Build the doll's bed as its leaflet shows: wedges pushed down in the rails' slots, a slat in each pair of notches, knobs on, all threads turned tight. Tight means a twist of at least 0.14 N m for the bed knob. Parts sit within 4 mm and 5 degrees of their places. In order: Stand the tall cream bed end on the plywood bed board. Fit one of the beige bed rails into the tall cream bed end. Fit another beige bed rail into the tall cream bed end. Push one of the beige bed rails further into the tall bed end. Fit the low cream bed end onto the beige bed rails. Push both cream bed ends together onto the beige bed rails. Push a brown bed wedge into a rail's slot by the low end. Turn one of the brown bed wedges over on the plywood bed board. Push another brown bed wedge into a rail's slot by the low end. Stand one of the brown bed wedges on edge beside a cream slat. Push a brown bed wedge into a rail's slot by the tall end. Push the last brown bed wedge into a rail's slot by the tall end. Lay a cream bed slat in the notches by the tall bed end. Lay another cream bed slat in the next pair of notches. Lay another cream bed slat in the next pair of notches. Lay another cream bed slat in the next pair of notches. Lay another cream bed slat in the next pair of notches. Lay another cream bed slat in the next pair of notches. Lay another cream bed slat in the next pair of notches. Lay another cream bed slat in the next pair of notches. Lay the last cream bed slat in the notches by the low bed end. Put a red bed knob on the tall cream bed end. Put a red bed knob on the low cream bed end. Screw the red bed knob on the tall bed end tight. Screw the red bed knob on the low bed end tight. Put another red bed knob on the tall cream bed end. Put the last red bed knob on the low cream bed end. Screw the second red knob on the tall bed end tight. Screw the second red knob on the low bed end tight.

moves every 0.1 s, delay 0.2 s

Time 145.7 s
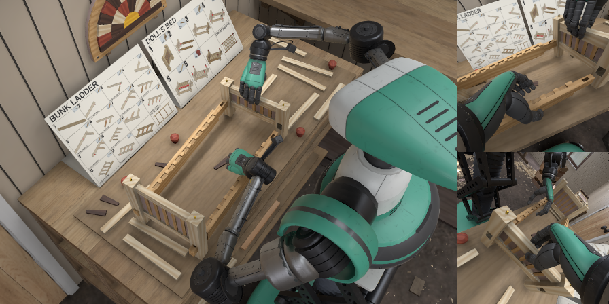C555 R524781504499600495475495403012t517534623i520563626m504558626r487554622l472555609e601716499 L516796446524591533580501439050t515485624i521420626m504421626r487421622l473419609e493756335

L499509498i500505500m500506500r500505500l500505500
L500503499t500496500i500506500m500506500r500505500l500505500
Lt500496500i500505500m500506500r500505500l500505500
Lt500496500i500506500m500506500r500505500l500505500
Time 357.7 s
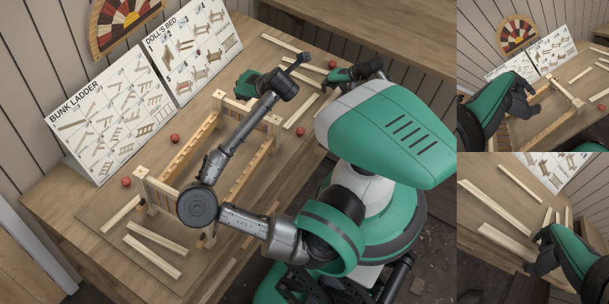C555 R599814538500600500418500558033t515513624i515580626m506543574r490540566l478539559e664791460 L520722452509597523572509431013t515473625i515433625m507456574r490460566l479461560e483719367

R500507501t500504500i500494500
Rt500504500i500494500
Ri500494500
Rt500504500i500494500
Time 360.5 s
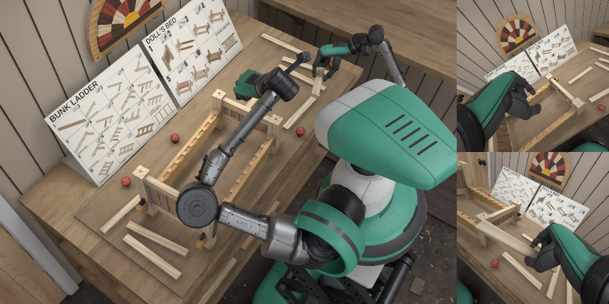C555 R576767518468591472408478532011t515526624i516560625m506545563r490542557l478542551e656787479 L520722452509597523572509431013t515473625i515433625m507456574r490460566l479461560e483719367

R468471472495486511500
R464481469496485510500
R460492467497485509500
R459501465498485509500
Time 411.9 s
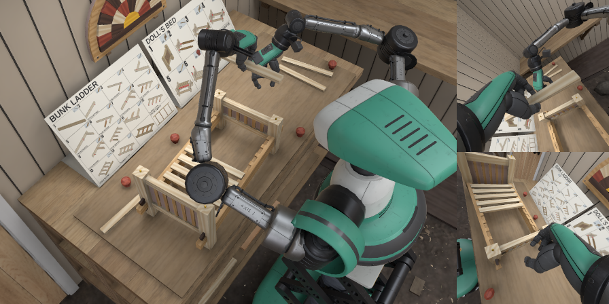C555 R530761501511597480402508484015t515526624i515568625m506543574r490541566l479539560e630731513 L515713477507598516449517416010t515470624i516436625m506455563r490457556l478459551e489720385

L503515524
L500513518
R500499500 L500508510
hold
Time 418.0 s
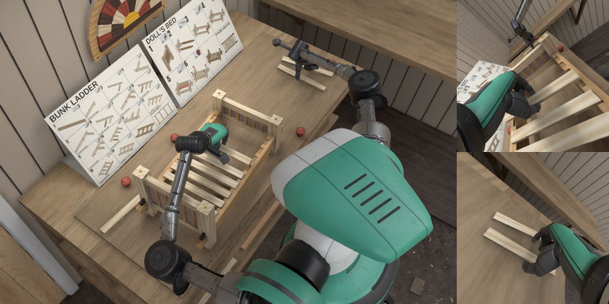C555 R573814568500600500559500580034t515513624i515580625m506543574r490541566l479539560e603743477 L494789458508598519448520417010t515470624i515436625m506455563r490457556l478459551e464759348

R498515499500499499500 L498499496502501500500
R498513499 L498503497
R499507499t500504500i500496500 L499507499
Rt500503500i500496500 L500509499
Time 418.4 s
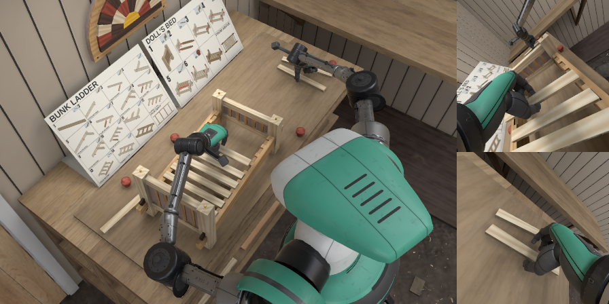C555 R572818567501600500559500581027t515518624i515576625m506543574r490541566l479539560e602744477 L494789457508598520448522418010t515470624i515436625m506455563r490457556l478459551e464760347

R500501500t500503500 L501508499
Rt500503500i500496500 L502505498
Rt500504500i500496500 L502503498
L501504499499500498500
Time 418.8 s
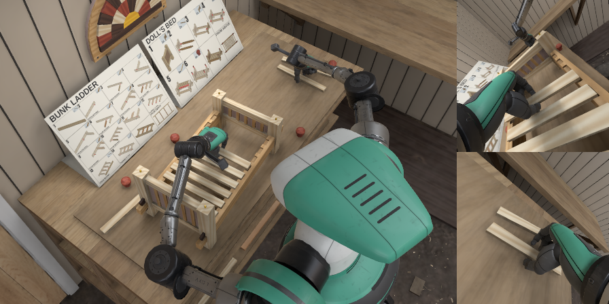C555 R572819567501600500559499581023t515520624i516572625m506543574r490541566l479539560e601745477 L494793457508598520448522418010t515470624i515436625m506455563r490457556l478459551e464762346

Rt500504500i500496500 L500504500498500497500
Rt500504500i500496500 L499502498
Rt500504500i499496500 L498501496499501500500
Rt500505500i500495500 L498501497496501502500
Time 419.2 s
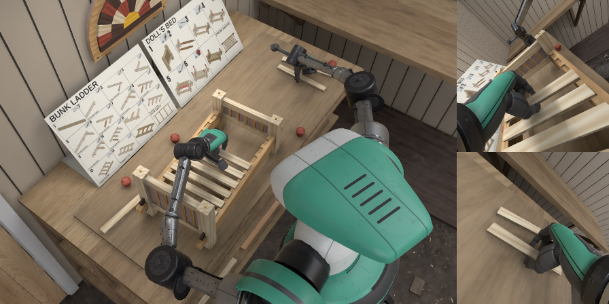C555 R572819567501600500559500581018t515523624i516569625m506543574r490541566l479539560e601745477 L494794457511598519448522417010t515470624i515436625m506455563r490457556l478459551e464763346

Rt500505500i500495500 L499501500493500504500t500492498i502513496
Rt500505500i500495500 L500501502492499505500e502485513
Rt500505500i500494500 L500501502492500505500
Rt500503499i500495499 L500501501495500503500
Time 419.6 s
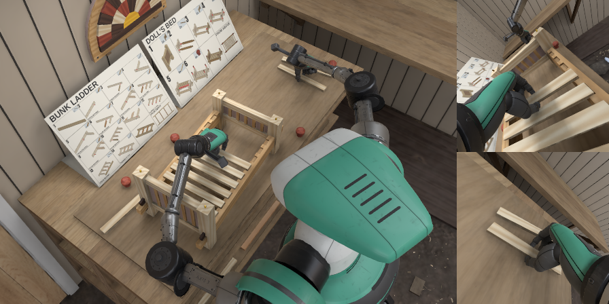C555 R572819567501600500559499581012t515528625i515565626m506543574r490541566l479539560e601745477 L494794456507599512447514416009t515468624i515434625m506455563r490457556l478459551e465761348

Rt500507498i501491497m500500498r500500498l500500498
R500501499t501512496i502487495m500500497r500500497
Rm500500497l501500497
Rt501513497i502488497m500500497r500500497
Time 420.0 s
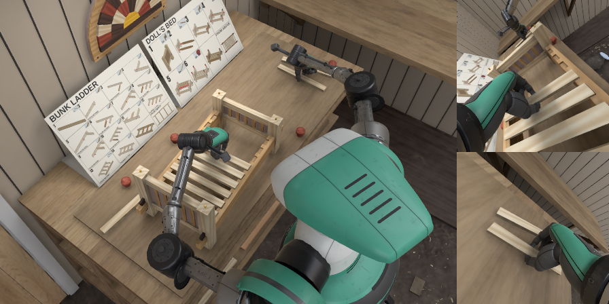C555 R572819567501600500559499581010t515529624i515563626m506543573r490541565l479539559e601745477 L494795456504600506447508415009t515469624i515435625m506455563r490457556l478459551e466757352

Ri502488497m500500497r500500497l501501497
Rm500500497
Rm500500497r500500497l500500498
R500498499m500500497l500500498 Lt500494498i502510497
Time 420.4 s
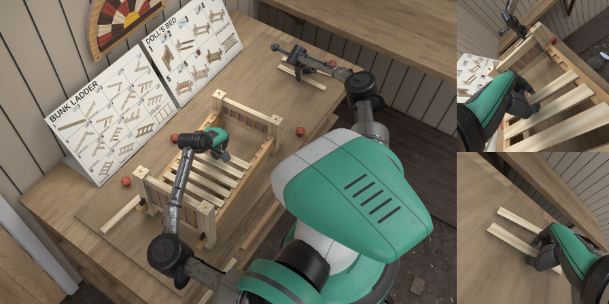C555 R572819567501600500559499581009t515529624i515563626m506544570r490541561l479540555e601745477 L494795456504600507447508415009t515469624i515435625m506455563r490457556l478459551e466757352

R498486497500498500500m500500497r500501497l500500498 L499500500t500498499i501503499
R494473493501494501500 L499499500t500501500i500499500
R487468482501485502500m500500497r500501498l500501498 L500499500t500501500i500499500
R480470472501476502500 L501498500t500502500i500499500
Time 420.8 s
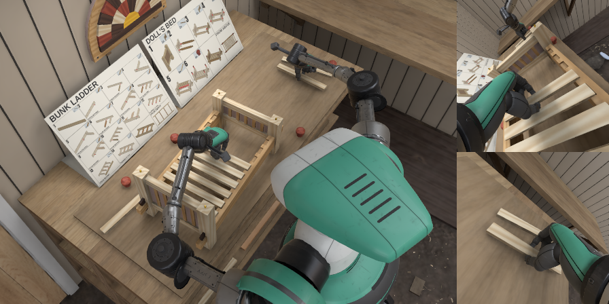C555 R571815567501600500557499582009t515529624i515563626m506544566r490541559l479540553e603744477 L494795457504600506447507415010t515469624i515434625m506455563r490457556l478459551e466757352

R477474467502471502500m500501498r499501498 L501494500t500503500i500498500
R476476467502470503500 L500488499t500503500
R476477467501470503500 L497481495t500503500m500500501r500500501l500500501
R475477467501470502500 L492477488i500501500m500501505r500502504
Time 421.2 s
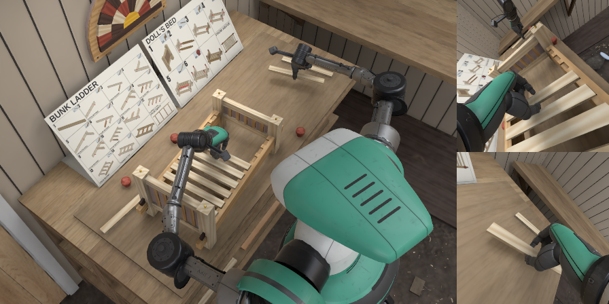C555 R563803555497600503525498597010t515529624i515563626m506544563r490542557l479541551e619740473 L494793457504600506447507415013t515471624i515432625m506455563r490457556l478459551e466757352

R475477467502470503500 L483480477t500502500i500501500m500500506r500501503l500502505
R475477466502470503500 L477487468m500500506r500502506l500501503
R475477466501470503500 L476492466m500500503r500501505e485497468
R475477467501469502500e511503491 L479494470m500500502r500500504l501502503
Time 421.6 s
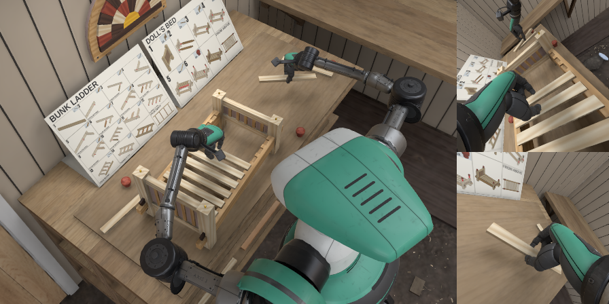C555 R553793541493600504481495598010t515529624i515563626m506545563r490542556l479541551e630739466 L489785450503600507447508415015t515474624i515432625m506455568r490458559l478460554e462754347

R476478467501470503500e508503493 L483495476m500500502r500500502l501502503
R476478467501470503500e506502496 L487497482m500500502r500500502
R476476468501470503500e502500499 L493497490m500500502l500500502
R475477468501470503500e498499502 L498500496m500500502r500500502
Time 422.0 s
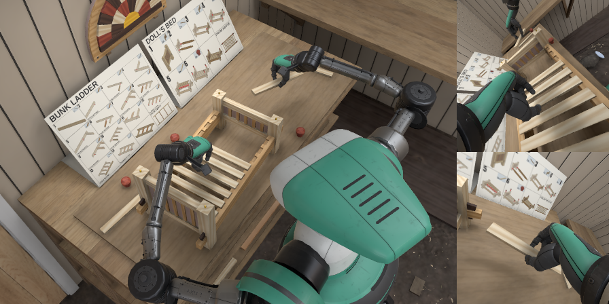C555 R542784526489599502441492581010t515529624i515563626m506545563r490542556l479541551e636740463 L480783438504600507447508415016t515474624i515432625m506456571r490459564l479462558e457754335

R475477467501470503500e495498504 Lm500500502
R475478467501470503500e492497506 Ll500499501
R475478467501469503500e488497508 Lm500500501
R475477468502469503500 Lm500501501
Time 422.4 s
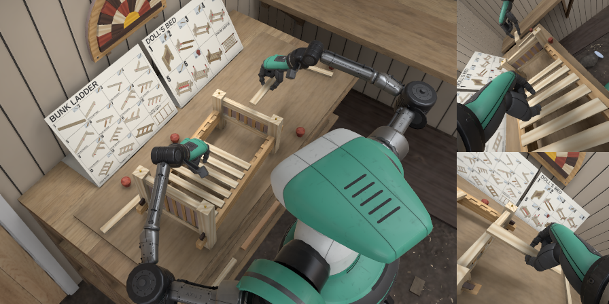C555 R532774512485599499413488547010t515529624i515563626m506545563r490542556l479541551e636740463 L479782436504600507447508415016t515474624i515432625m506456573r490459566l478462559e456753332

R475479468502470502500
R475482468501471502500
R476490467501470503500
R476499468501470503500
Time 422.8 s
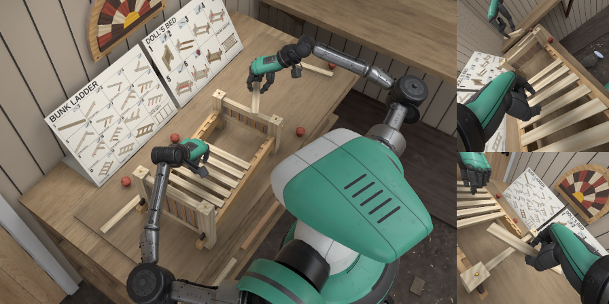C555 R522765498484599495401484504010t515529624i515563626m506545563r490542556l479541551e630738467 L479782436504600507447508415015t515474624i515432625m507457574r490459566l478461560e456753332

R477508469501470502500
R477514469502471502500e473494513
R477519469502471503500
R477521469502471503500
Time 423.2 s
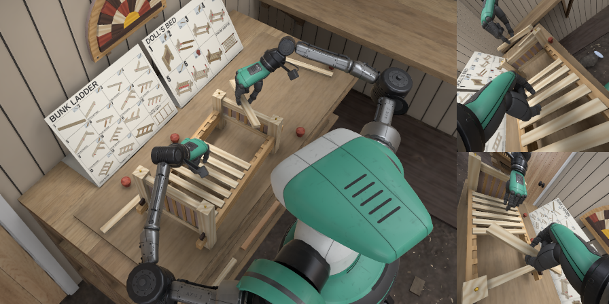C555 R512766483484598489410481461010t515529624i515563626m506545563r490542556l479541551e619736472 L479782436504600507447507415015t515474624i515432625m507457574r490459566l478461560e456753332

R478525470501472502500
R479525473501474502500
R484527479501480502500
R490529485501486502500
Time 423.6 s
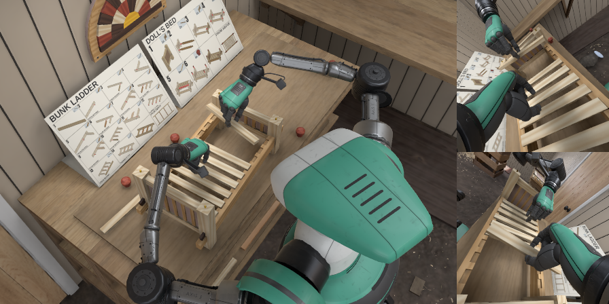C555 R502775470486598485435480427010t515529624i515563626m506545563r490542556l479541551e605735477 L479782436504600507447507415015t515474624i515432625m507457574r490459566l478461560e456753332

R495527492501493501500e489504501
R499522497
R500512500500500500500
hold
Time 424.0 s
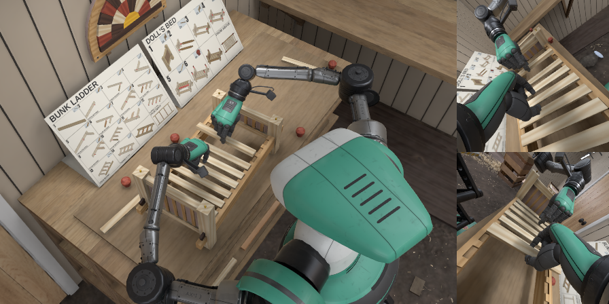C555 R498787465487598484449480416010t515529624i515563626m506545563r490542556l479541551e595738478 L479782436504600507447507415015t515474624i515432625m507457574r490459566l478461560e456753332

hold
hold
hold
R501503500501499500500
R502506500502499501500
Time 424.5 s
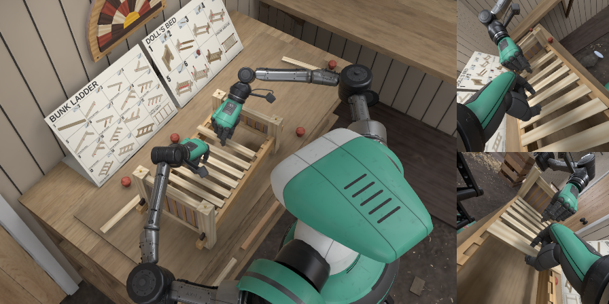C555 R498789465487598484449479416010t515529624i515563626m506545563r490542556l479541551e594738478 L479782436504600507447508415015t515474624i515432625m507457574r490459566l478461560e456753332

R502508500
R502508500
R502506499
R503503498
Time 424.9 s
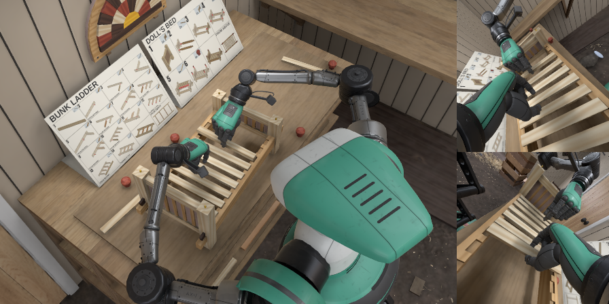C555 R499792465487598485450480415010t515529624i515563626m506545563r490542556l479541551e595739478 L479782436504600507447508415015t515474624i515432625m507457574r490459566l478461560e456753332

R502503499499499498500
R500504500498499497500
R500503502499499497500
R502501504501500498500
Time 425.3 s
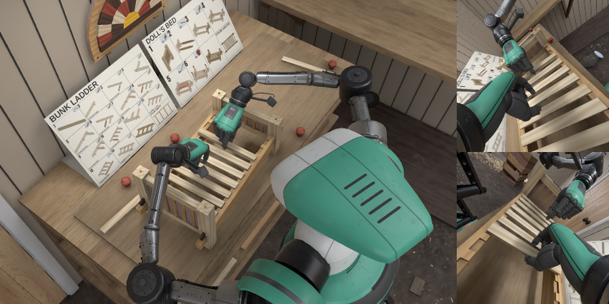C555 R499794464488598484451480415010t515529624i515563626m506545563r490542556l479541551e595740478 L479782436504600507447508415015t515474624i515432625m507457574r490459566l478461560e456753332

R501500503504500498500
R500500501506500497500
R499500499508500496500
R498501498508500495500
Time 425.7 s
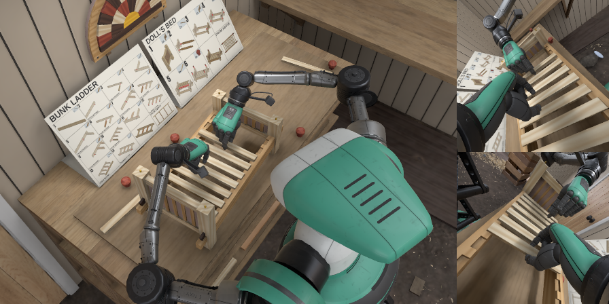C555 R500795465492599487450485415009t515531624i515565626m506545563r490542556l479541551e593739478 L479782436504600507447508415015t515474624i515432625m507457574r490459566l478461560e456753332

R499500499505500497500
R500500500502500499500
R500500500
hold
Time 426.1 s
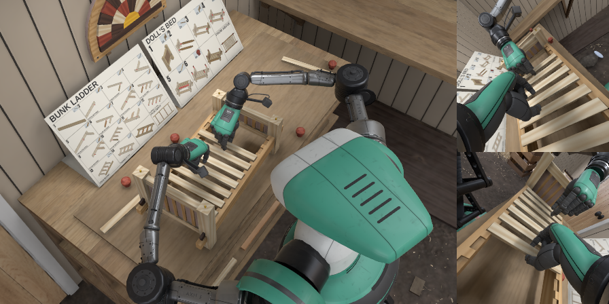C555 R499795465497600496450495414009t515531624i515565626m506545563r490542556l479541551e592738478 L479782436504600507447508415015t515474624i515432625m507457574r490459566l478461560e456753332

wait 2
R500499500t501508498i501489497r500501500l500501500
Rt500503499i500496499l500501500
R501499500t500499500i500501500r500499500l500499500
R501498501t500499500i500502500r500499500l500499500
